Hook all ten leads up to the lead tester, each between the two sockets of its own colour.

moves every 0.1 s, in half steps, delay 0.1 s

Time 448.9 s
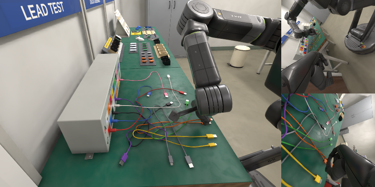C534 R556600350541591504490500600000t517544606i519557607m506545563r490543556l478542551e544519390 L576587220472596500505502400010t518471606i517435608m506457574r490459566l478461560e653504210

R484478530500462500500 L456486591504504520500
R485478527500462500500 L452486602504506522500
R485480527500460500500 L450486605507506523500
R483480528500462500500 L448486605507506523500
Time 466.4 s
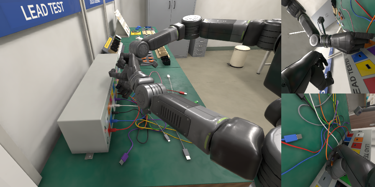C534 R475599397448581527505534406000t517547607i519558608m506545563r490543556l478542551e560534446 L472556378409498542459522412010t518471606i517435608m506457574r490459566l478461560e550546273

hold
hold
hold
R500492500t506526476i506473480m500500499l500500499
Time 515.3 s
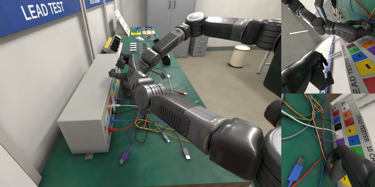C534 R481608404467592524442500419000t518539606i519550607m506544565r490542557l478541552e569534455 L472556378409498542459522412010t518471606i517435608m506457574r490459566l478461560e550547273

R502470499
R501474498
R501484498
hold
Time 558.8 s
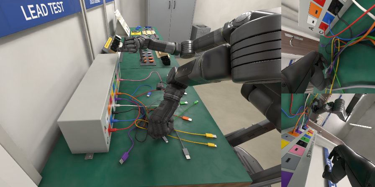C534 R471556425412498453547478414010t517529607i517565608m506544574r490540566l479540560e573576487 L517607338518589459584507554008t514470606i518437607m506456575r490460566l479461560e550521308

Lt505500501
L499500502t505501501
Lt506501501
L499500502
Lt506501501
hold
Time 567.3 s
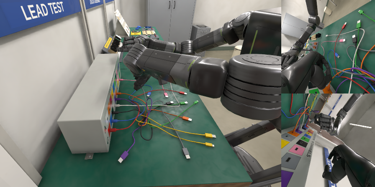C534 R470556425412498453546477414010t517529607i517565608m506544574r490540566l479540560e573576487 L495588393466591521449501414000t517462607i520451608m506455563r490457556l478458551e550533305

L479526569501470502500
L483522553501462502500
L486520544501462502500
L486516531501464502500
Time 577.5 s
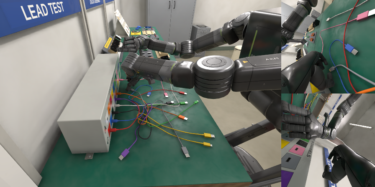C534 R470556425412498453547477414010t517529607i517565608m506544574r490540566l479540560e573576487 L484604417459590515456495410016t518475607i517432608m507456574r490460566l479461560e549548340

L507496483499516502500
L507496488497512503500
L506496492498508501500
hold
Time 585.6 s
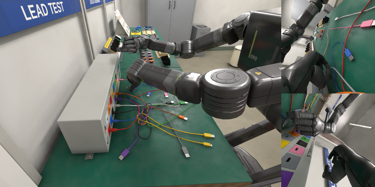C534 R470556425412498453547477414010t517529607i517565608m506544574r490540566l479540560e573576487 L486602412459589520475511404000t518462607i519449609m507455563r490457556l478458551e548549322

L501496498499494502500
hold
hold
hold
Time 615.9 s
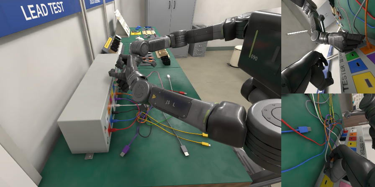C534 R474601407446583511502514401000t519538606i520548607m507545563r490543556l478542551e555556476 L470560387409499542459522411010t517471606i518435608m506457574r490460566l479461560e557549291

hold
R499494498
hold
R502496499
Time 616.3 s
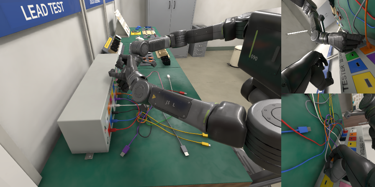C534 R474600406446583511503514401000t519538606i520548607m507545563r490543556l478542551e555556476 L470560387409499541459522411010t517471606i518435608m506457574r490460566l479461560e557549291

R504498501
hold
Rt500505498
Rt499503498i500497498m500500501r499499501l500500501
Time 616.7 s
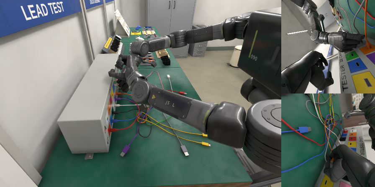C534 R474601407445583511503514401000t519538607i520549607m507545563r490543556l478542551e555556476 L469560387409499541459522411010t517471606i518435608m506457574r490460566l479461560e557549291

Rm500500503r500499502l501499502
Rr500499503l501499503
Rm500500503
hold
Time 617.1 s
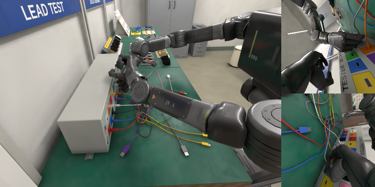C534 R474601407446583511503514401000t518538607i520549607m507544566r490542559l479541553e555556476 L470560387409499541459522411010t517471606i518435608m506457574r490460566l479461560e557550291

R502496499504500501500r500499501
R504496501511498501500
R504498501518496499500
R504498501523494499500
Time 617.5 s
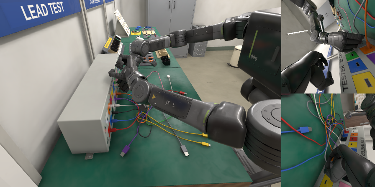C534 R475600407445583514503519402000t518538607i520549607m507544567r490541560l479541554e554556476 L470560387409499541459522411010t517471606i518435608m506457574r490460566l479461560e557550291

R502498501525494499500
R501498502527494498500
R502498499522496497500
R500498500516498499500
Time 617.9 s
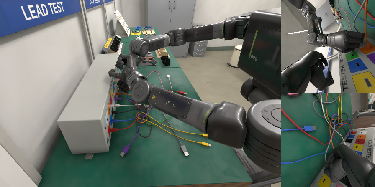C534 R475601408446580526508535407000t518538607i520549607m507544567r490541560l479541554e552552472 L470560387409499541459522411010t517471606i518435608m506457574r490460566l479461560e557550291

R502498499510498499500
hold
hold
hold
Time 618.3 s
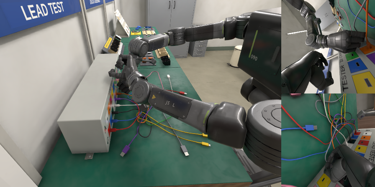C534 R475601408446579530509541409000t518538607i520549607m507544567r490541560l479541554e550551469 L470560387409499542459523411010t517471606i518435608m506457574r490460566l479461560e557550291

hold
R500498500
hold
R498498501
hold
R501498502
hold
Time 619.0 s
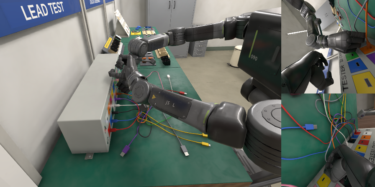C534 R474601408446579530509541409000t518538607i520549607m507544567r490541560l479541554e550551469 L470560387409499541459522411010t517471606i518435608m506457574r490460566l479461560e557550291

R501498502
hold
R500496500501502502500
R499496498501504502500
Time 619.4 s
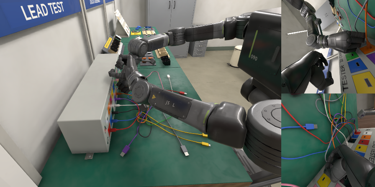C534 R474601408446579530509541409000t518538606i520549607m507544567r490541560l479541554e550551469 L470560387409499541459522411010t517471606i518435608m506457574r490460566l479461560e557550291

R498496499500504500500
R498496499500504500500
Rt500504498
Ri501496498r500501499
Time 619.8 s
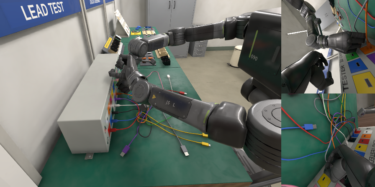C534 R474601408446578532506541409000t519538606i520549607m507544567r490541560l479541554e550551469 L470560387409499542459522411010t517471606i518435608m506457574r490460566l479461560e557550291

Rt500505498m500500499r500501498l500500499
Rm500500498
Rt499506497i500496497m500500497r499501498l500501498
Rr499501498
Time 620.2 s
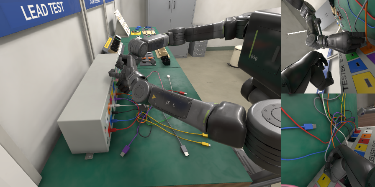C534 R474601408446578532506541409000t519538606i520548607m507544566r490542558l479541553e550551469 L470560387409499542459522411010t517471606i518435608m506457574r490460566l479461560e557549291

Rm500501498
R499496498r500501498l500500499
R499494496499500502500
R498494494497500503500
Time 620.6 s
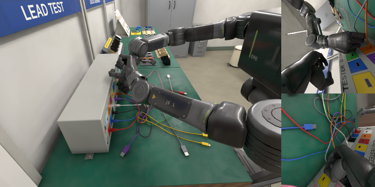C534 R474601408446578532506541409000t519538606i520549606m507545563r490543556l478542551e550551469 L470560387409499542459522411010t517471606i518435608m506457574r490460566l479461560e557549291

R496494495495502504500
R496494495494502502500
R496494495492500502500
R496494495490500503500
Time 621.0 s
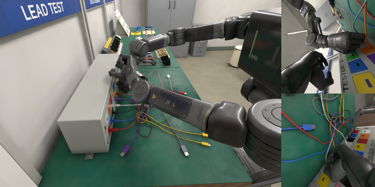C534 R474600408446578530505538408000t519538606i520548606m507545563r490543556l478542551e550551469 L470560387409499542459522411010t517471606i518435608m506457574r490460566l479461560e557549291

R494494495490500503500
R494492495490500503500
R494492495490500503500
hold
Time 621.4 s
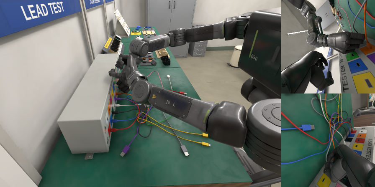C534 R474600407444579525504533406000t519538606i520548606m507545563r490543556l478542551e551553471 L470560388409499542459522411010t517471606i518435608m506457574r490460566l479461560e557549291

hold
hold
R498496499t499508496i501493496
Rt500510495i502492495
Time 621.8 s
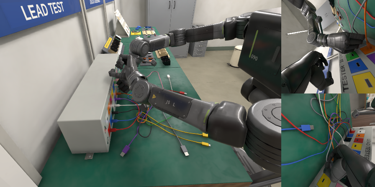C534 R474600407444579524504531405000t519538606i520548606m507545563r490543556l478542551e552553472 L470560387409499541459522411010t517471606i518435608m506457574r490460566l479461560e557549291

R501498502504498499500
R502498501508496500500
R504498501515496500500
R504498501518494499500t500510495i502491495
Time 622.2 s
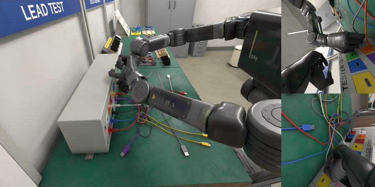C534 R474600407444579525506534406000t519539606i520548607m507545563r490543556l478542551e551553472 L469560387409499541459522411010t517471606i518435608m506457574r490460566l479461560e557549291

R502498501520494498500t500509496i502492496
R502498501519494501500t499506497i501495497
R502498501513496500500t499505498i501496497
hold
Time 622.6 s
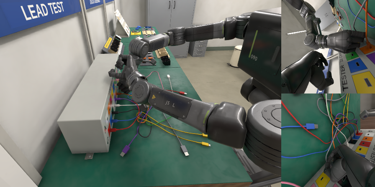C534 R474600408443575533509546412000t519539607i520548607m507545563r490543556l478542551e549550468 L470560387409499541459522411010t517471606i518435608m506457574r490460566l479461560e557550291

hold
Rr500500501
hold
hold
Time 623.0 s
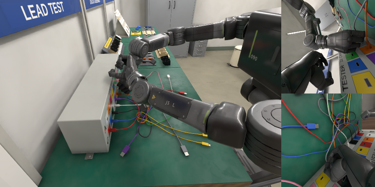C534 R474600408443575534510547412000t519539607i520549607m507545563r490543556l478542551e549550468 L469560387409499541459523411010t517471606i518435608m506457574r490460566l479461560e557550291

hold
hold
hold
hold
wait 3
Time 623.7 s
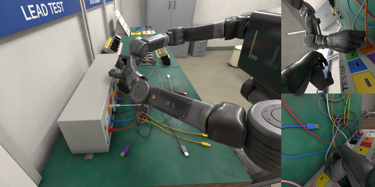C534 R474600408443575534510547412000t519539607i520549607m507545563r490543557l478542551e549550468 L470560387409499541459522411010t517471606i518435608m506457574r490460566l479461560e557550291

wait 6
R502498499
hold
R500498500
hold
R500498500
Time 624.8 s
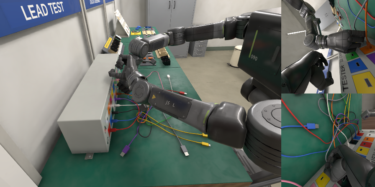C534 R474600408443575534510547412000t519539607i520549607m507545563r490543557l478542551e549550468 L470560387409499541459522411010t517471606i518435608m506457574r490460566l479461560e557550291

R499498498
Rt499505497i501495496
R498496499t499506497i501494496r500500499
Rt499507496i501493495
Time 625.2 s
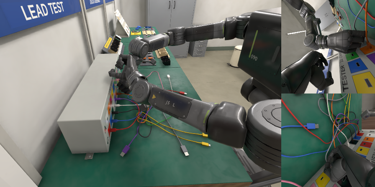C534 R474600408443575534510547412000t519539606i520549607m507545563r490543557l478542551e549550468 L470560387409499542459522411010t517471606i518435608m506457574r490460566l479461560e557550291

R498496499t499508496i501492495
Rt500509495
Rt500510495i502491494
hold
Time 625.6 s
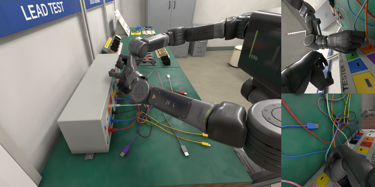C534 R474600408443575534510547412000t519539606i520549607m507545563r490543556l478542551e549550467 L470560387409499542459522411010t517471606i518435608m506457574r490460566l479461560e557549291

R497498497
hold
hold
hold
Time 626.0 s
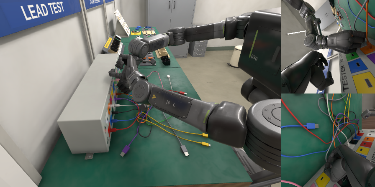C534 R474600408443575534510547412000t519539606i520549607m507545563r490543556l478542551e549550467 L470560387409499542459522411010t517471606i518435608m506457574r490460566l479461560e557549291

R497496497501500502500t500514492i503487491
R497494497502502501500t501517490i504485489
R496494495504502501500t501517489i504485488
R494494494507502502500
R494494494507502504500
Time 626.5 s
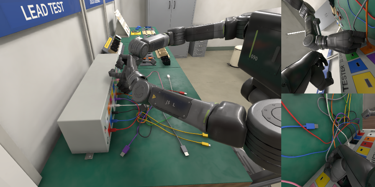C534 R474600408444574536509549413000t519539606i520548607m507545563r490543556l478542551e549550466 L470560387409499541459522411010t517471606i518435608m506457574r490460566l479461560e557549291

R494494494509502503500
R494496495511502503500
R494496495509502503500
hold
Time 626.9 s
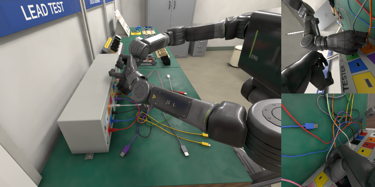C534 R474600407443571541507554416000t519539606i520548607m507545563r490543556l478542551e548549464 L470560387409499541459522411010t517471606i518435608m506457574r490460566l479461560e557549291

R495496497502500501500
R495498497502500501500
hold
hold
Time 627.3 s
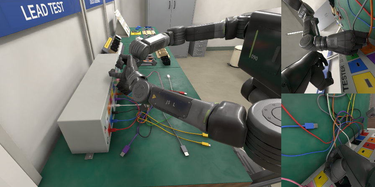C534 R474600407442570542507556417000t519539606i520548607m507545563r490543556l478542551e547549463 L470560387409499541459522411010t517471606i518435608m506457574r490460566l479461560e557549291

hold
R496498499494498500500
R496498499489496499500
R496498499485496498500
R496498499485496500500
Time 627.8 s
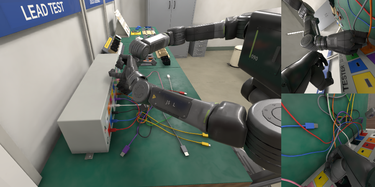C534 R474600407442571539508553416000t519539606i520548607m507545563r490543556l478542551e548549465 L470560387409499542459522411010t517471606i518435608m506457574r490460566l479461560e557549291

R496496499485496500500
R496496499485498498500
R495496497489498499500
hold
